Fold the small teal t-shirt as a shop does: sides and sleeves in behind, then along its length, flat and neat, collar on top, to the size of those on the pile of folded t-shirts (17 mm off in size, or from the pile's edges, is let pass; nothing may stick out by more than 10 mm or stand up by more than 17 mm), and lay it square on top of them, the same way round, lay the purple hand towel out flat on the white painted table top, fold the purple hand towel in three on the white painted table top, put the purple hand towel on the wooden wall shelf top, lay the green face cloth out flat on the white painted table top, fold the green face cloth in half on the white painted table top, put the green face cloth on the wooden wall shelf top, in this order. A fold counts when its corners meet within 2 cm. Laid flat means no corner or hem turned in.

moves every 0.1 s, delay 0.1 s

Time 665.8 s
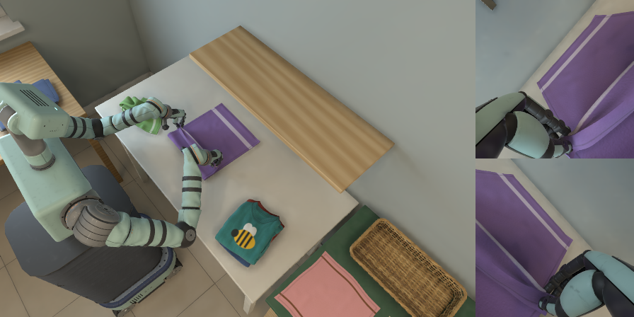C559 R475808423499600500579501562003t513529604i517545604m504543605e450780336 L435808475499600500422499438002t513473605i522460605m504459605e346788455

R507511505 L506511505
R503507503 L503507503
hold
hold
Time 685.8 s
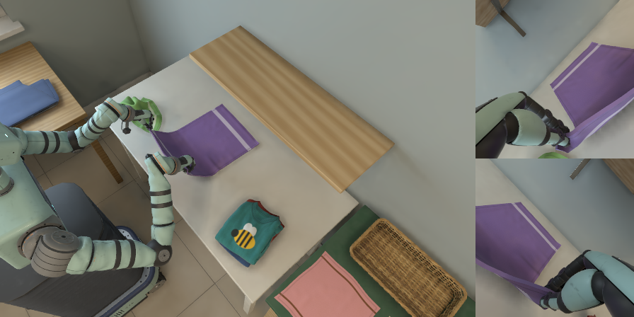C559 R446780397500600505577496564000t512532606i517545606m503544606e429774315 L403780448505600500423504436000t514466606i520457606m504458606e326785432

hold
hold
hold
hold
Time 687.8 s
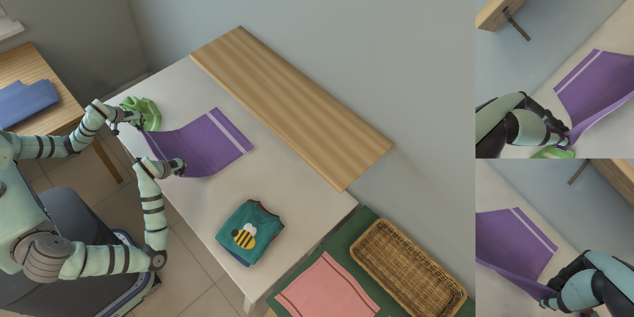C559 R441773393501600509577494564000t512532606i517545606m503544606e429773313 L398772444510600500423507436000t514466606i520457606m504458606e326784431

R488476491504500500500 L488474492499500497500e506494504
R487473490504500500500 L487471490500500496500e504489512
R486471489504500500500 L487469490500501495500e500483523
R486469489504500499500 L486467490499501495500e494473536
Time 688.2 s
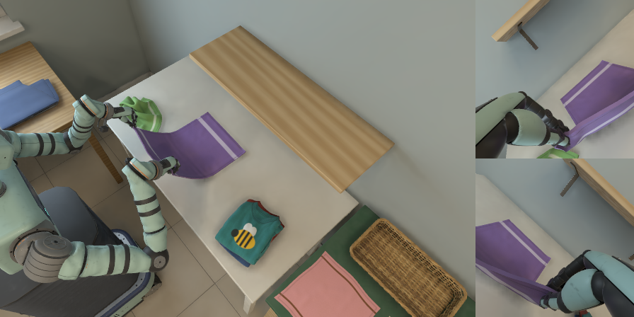C559 R436762389501599516576489564000t512532606i517545606m503543606e432769313 L393761440516599499423512437000t514466606i520457606m504458606e327780436

R486469489505499499500 L485468490499500496500e487462545
R486472490504499500500e515475492 L486470491499500497500e484456545
R487475490503500500500e517469488 L487472491499501497500e484457538
R489477491503500500500e513473491 L489475492498501497500e486462529
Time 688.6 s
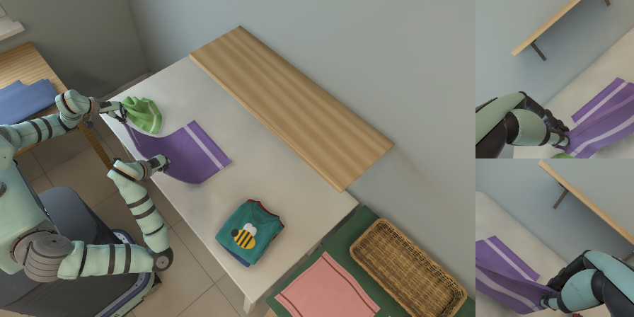C559 R430750385502597522576484563000t512532606i517545606m503543606e438757309 L388748436522597499424517437000t514465606i520457606m504458606e320761455

R491479492503499500500e509480494 L490478493498500497500e488467521
R492482493503499500500e506485496 L492481494499500497500e490472516
R493484494e505488498 L493483495e491475512
R494488496502500500500e503491499 L494486495499501498500e493481508
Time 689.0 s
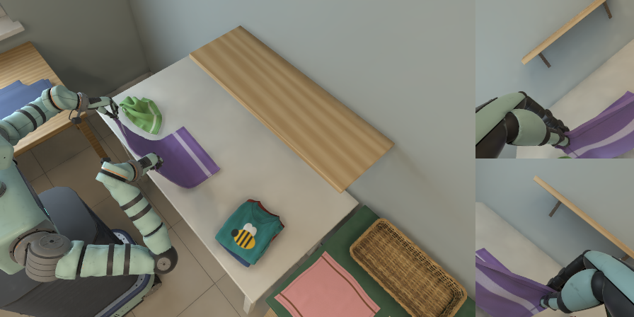C559 R427742382503596527575480563000t512532606i517545606m503543606e441749307 L385739434527596498425519437000t514465606i520457606m504458606e315747463

R495490497e502493499 L495489496e494487506
R496493497 L496493498e495490504
R498495498501500500500 L498495498500500499500e496493503
R499497499
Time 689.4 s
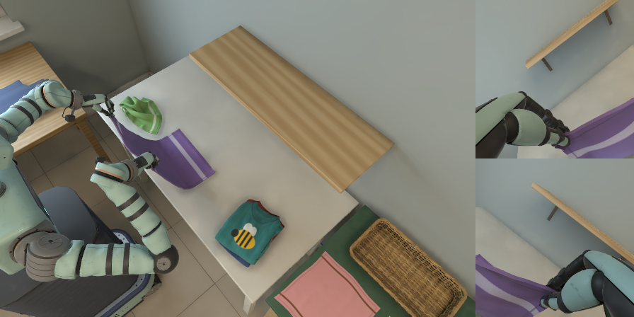C559 R425739381503596528575479562000t512532606i517545606m503543606e442746306 L383736432528596497425520438000t514465606i520457606m504458606e313742465

L499498499
R499498499
hold
hold
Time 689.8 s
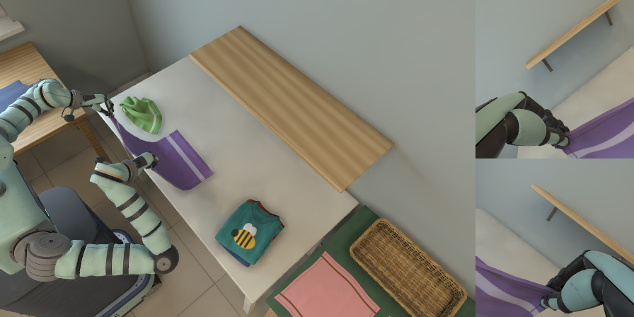C559 R425738381503596529575479562000t512532606i517545606m503543606e442746306 L383736432529596497425521438000t514465606i520457606m504458606e313741465

hold
L499498499
hold
hold
R499497499 L499497499
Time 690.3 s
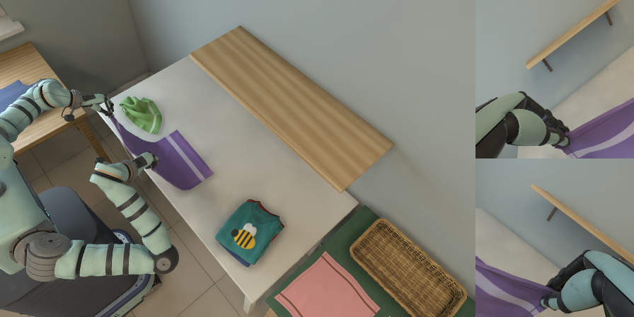C559 R425738381503596529575479562000t512532606i517545606m503543606e442746306 L383736432529596497425521438000t514465606i520457606m504458606e313741465

R498496499 L498495499500500499500
R498493499501500500500 L498492499
R498490498502499500500 L498489499500501498500
R498487498503499500500 L498485499500501497500
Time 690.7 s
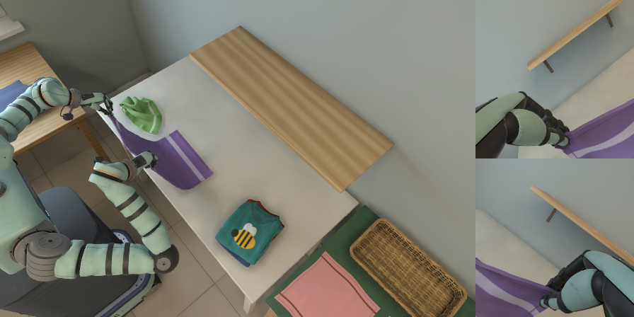C559 R425736381502595530575478562000t512532606i517545606m503543606e443745306 L383733432530595497425522438000t514465606i520457606m504458606e312739466

R498485498504500499500 L498483498500501496500
R499484498504500499500 L498482498499500496500e503495500
R498484498503499500500 L497482498499500497500e504495500
R498487498503499500500 L498484499500501497500e503496500
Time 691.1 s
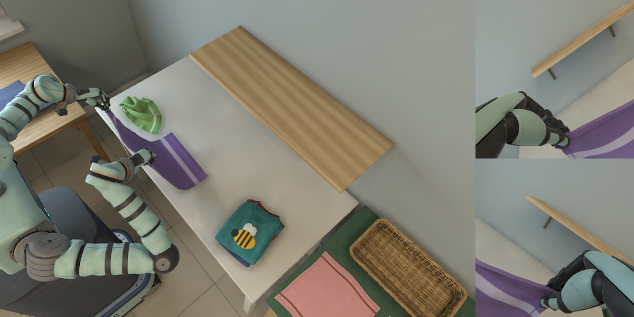C559 R425730380503594535574475562000t512532606i517545606m503543606e444741306 L382726432535594496425525438000t514465606i520457606m504458606e313736466

R499489498 L498488499500501497500e501497500
R499492499502500500500 L498491498e501498500
R498495499 L498494499500500499500
R498497499 L499497499
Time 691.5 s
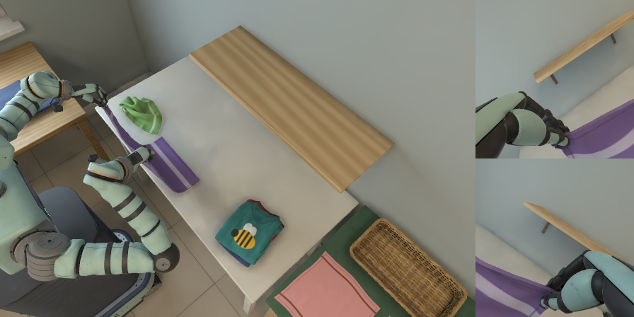C559 R425727380502592538574473561000t512532606i517545606m503543606e444740306 L382722432538592495426527439000t514465606i520457606m504458606e313734466

hold
hold
hold
hold
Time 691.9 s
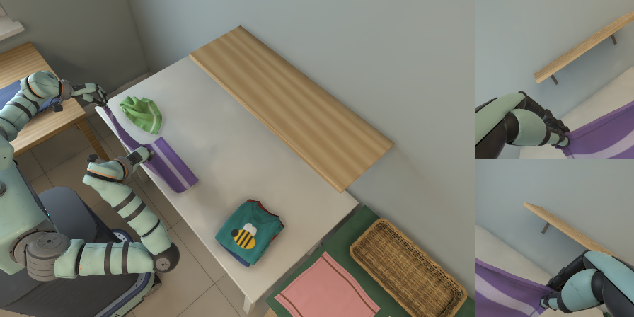C559 R425727380502592538574473561000t512532606i517545606m503543606e444740306 L382722432538592495426527439000t514465606i520457606m504458606e313734466

hold
hold
hold
hold
